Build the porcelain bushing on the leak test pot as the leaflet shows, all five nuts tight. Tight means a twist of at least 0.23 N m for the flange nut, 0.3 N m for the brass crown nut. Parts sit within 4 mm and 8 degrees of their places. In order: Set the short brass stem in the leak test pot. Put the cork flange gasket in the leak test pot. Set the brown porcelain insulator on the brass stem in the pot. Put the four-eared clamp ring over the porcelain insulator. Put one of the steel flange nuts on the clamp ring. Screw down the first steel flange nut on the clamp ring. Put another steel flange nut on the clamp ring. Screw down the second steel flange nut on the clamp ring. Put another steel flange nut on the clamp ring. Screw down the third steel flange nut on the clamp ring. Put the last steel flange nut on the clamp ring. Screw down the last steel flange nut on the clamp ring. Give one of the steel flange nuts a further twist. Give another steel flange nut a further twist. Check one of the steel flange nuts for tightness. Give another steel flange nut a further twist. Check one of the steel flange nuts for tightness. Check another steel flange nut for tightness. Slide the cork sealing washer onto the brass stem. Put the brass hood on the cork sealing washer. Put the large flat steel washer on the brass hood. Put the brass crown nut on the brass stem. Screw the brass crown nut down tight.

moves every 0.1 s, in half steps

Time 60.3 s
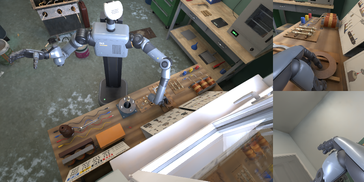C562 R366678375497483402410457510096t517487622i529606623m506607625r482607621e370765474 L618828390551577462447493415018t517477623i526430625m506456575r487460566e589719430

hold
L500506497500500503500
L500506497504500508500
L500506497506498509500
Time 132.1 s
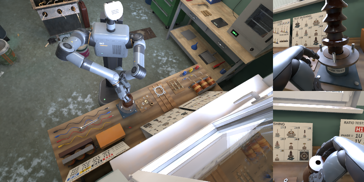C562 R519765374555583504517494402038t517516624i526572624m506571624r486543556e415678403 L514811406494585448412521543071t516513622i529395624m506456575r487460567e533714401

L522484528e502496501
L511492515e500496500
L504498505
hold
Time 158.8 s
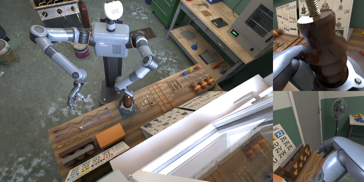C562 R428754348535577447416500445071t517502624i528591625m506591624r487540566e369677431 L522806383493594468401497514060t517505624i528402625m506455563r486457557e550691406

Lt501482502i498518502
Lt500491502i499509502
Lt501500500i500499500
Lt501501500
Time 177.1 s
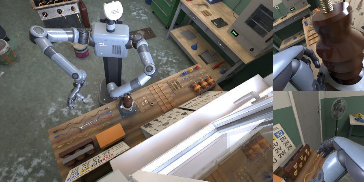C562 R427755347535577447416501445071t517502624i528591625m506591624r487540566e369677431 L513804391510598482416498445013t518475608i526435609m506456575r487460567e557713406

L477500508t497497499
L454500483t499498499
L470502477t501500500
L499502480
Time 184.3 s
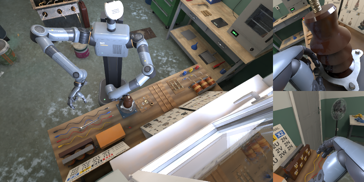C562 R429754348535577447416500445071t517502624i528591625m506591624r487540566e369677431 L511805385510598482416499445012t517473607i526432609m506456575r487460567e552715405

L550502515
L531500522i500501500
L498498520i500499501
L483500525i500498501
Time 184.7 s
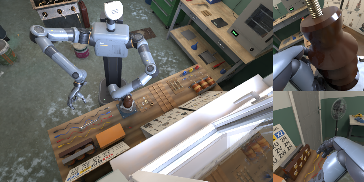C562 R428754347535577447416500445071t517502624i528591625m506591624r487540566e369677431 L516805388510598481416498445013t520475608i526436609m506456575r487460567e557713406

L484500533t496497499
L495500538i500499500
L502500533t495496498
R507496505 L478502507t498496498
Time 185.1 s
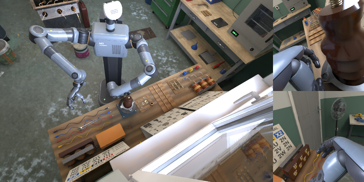C562 R427755347535577447416501445071t517502624i528591625m506591624r487540566e369677431 L514805393510598482416499446012t516474608i526434609m506456575r487460567e557714406

L451502483t500498499
R499502497 L467500477t501500500
L501500481
L517500480
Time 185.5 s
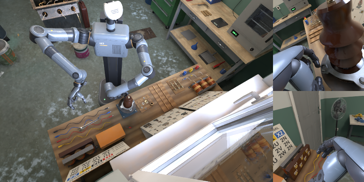C562 R428755347535577447416500445071t517502624i528591625m506591624r487540566e369677431 L508805391511598482416499445011t517472607i526433609m506456575r487460567e552716405

L518500471t501501500
L506502467i500504498
L499502473
L525502496i500504499
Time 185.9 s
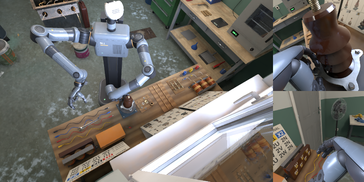C562 R429754348535577447416500445071t517502624i528591625m506591624r487540566e369677431 L511805385510598482417499445012t517473607i526433609m506456575r487460567e552715405

L551500518i500504499
R500498503 L533500523i500501500e526486508
L499500519i500499500
L483500525i500498501
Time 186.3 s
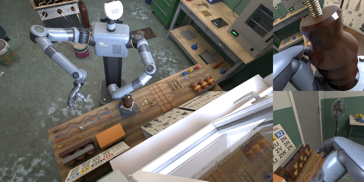C562 R429754348535577447416500445071t517502624i528591625m506591624r487540566e369677431 L516805388510598481416498445013t520475608i526436608m506456575r487460567e557713406

L483500532t496497499
L495500538
L506500533t494496498
L502500501t497495497
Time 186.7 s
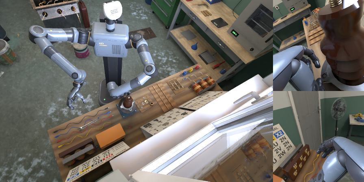C562 R427755347535577447416501445071t517502624i528591625m506591624r487540566e369677431 L514805393510598482416499446012t516474608i526434609m506456575r487460567e557713406

L489500470t500498499
L485500473t502500500
L491500484t504503502
Lt504502501
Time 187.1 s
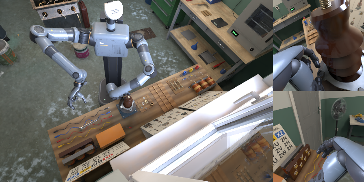C562 R428754347535577447416500445071t517502624i528591625m506591624r487540566e369677431 L512805389510598482416499445010t516472607i526434609m506456575r487460567e555714405

Lt501501500
hold
hold
hold
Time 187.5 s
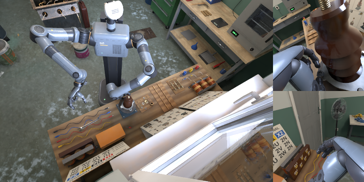C562 R429754348535577447416500445071t517502624i528591625m506591624r487540566e369677431 L513805390510598482416498445011t518473607i526434609m506456575r487460567e555714405

L499502502
hold
L502500501
hold
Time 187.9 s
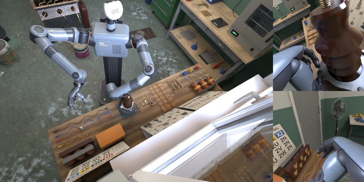C562 R428754347535577447416500445071t517502624i528591625m506591624r487540566e369677431 L513805390510598482416499445011t518473607i526434609m506456575r487460567e555714405

hold
L484498501
L464498506
L469500505
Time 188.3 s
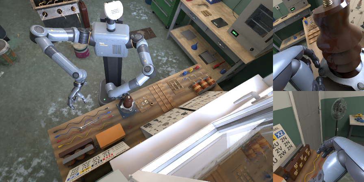C562 R428754347535577447416500445071t517502624i528591625m506591624r487540566e369677431 L509805390511598482416499445012t518473607i526433609m506456575r487460567e552715405

L498500496
L513500485i500504498
L514500476i500504498
L506502470i500504498
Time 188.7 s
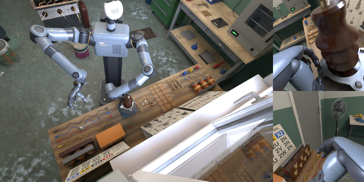C562 R428754348535577447416500445071t517502624i528591625m506591624r487540566e369677431 L510805388511598482416499445013t517473607i526432609m506456575r487460567e552715405

L493502471i500504499
L510502485i500505499
L545500509
L547500520i500501500
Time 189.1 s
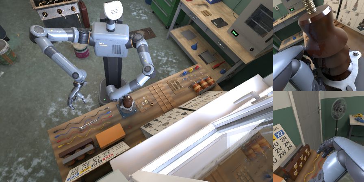C562 R428755347535577447416500445071t517502624i528591625m506591624r487540566e369677431 L514805385510598482416499445011t517473607i525436608m506456575r487460567e555713405

L512500521i500499500
L488500521i500498501
L482502526
L487502532t495498500
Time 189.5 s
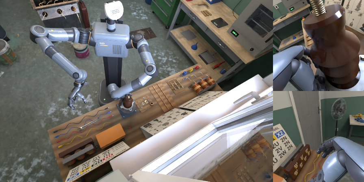C562 R428755347535577447416500445071t517502624i528591625m506591624r487540566e369677431 L515805388510598481416498445013t522475608i526435609m506456575r487460567e557713406

L499500540t494498499
L490500525t494496498
L461502497
R506500499 L459502479t500498499
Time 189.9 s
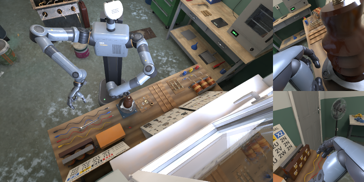C562 R428754348535577446416500445071t517502624i528591625m506591624r487540566e369677431 L510805393510598482416498445011t515473607i526435609m506456575r487460567e553715405

R496504495 L489502478t502500500
L509500480
L514498476499502502500i500502499
L508498471i500504498
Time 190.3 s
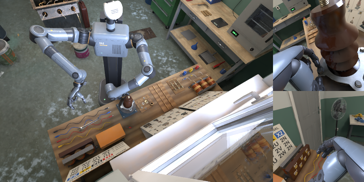C562 R428754348535577447416500445071t517502624i528591625m506591624r487540566e369677431 L510805388510598482416499445012t517472607i526432610m506456575r487460567e553715405

R503500500 L496500471t500501500
L510504485
L544502506i499505499
L547500520i500501500
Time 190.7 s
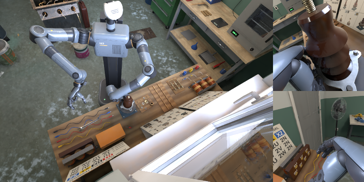C562 R428755347535577447416500445071t517502624i528591625m506591624r487540566e369677431 L514805385510598482416499446011t517473607i526435608m506456575r487460567e555714406

L512498521
L486500520i500498500
L482502526
L488502535t496498500
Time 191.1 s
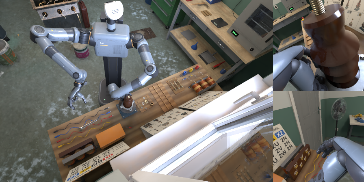C562 R428755347535577447416500445071t517502624i528591625m506591624r487540566e369677431 L515805388510598481416498446013t522475608i526435608m506456575r487460567e557713406

L500502542
L491500523t495496498
L460502494
L459502479t500499499
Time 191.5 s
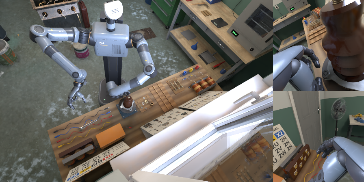C562 R429754348535577446416500445071t517502624i528591625m506591624r487540566e369677431 L511805393510598481416498446011t516472607i526434608m506456575r487460567e554715405

L488502479t502501500
L511500481
L514500476i500502500
L508500471i500504500
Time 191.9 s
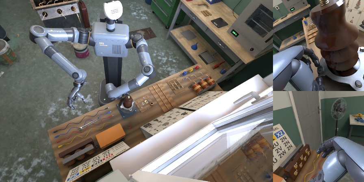C562 R428754348535577447416500445071t517502624i528591625m506591624r487540566e369677431 L510805388510598482416499446013t517473607i526432609m506456575r487460567e553715405

L496500471
L511502484i500504499
L544502506i500505498
L545500519i500502499
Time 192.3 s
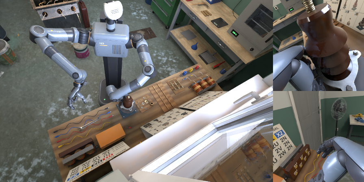C562 R428755347535577447416501445071t517502624i528591625m506591624r487540566e369677431 L514806385510598482416499446011t517473607i526436609m506456575r487460567e555714406

L511498520i500499500
L486500520
L481502528
L488502535t496498500
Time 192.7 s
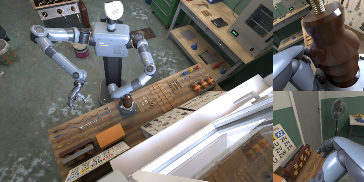C562 R428755347535577447416500445071t517502624i528591625m506591624r487540566e369677431 L515805388510598481416498446013t522475608i526435609m506456575r487460567e556714406

L503502541
L506500519t495497499
L495500482t498496498
L488500468t500499499
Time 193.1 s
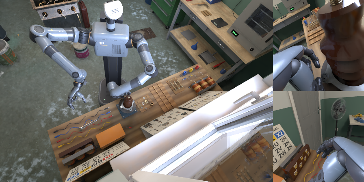C562 R428754348535577446416500445071t517502624i528591625m506591624r487540566e369677431 L514805392510598482416498446010t514472607i526435609m506456575r487460567e556714406

L489500478t503501500
hold
L498500499
hold
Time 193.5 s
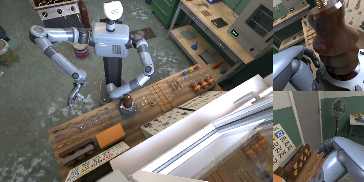C562 R428755347535577447416500445071t517502624i528591625m506591624r487540566e369677431 L512805389510598482416499446011t517473607i526435609m506456575r487460567e555715405

L488500506
L463500511
L467500506
L495500494
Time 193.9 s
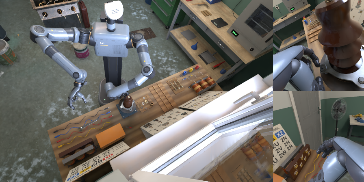C562 R428754348535577447416500445071t517502624i528591625m506591624r487540566e369677431 L508805391510598482416499446013t517473607i526431610m506456575r487460567e551716404

L513500482
L517500473i499505499
L508500467i499506498
L494502467i499506498
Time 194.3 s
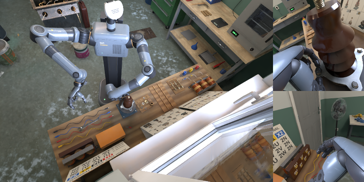C562 R429754348535577447416500445071t517502624i528591625m506591624r487540566e369677431 L511805387510598482416499446013t517473607i526431610m506456575r487460567e552715405

L508502481i499507498
L543502508
L546500522i500501500
L512500521i500497501
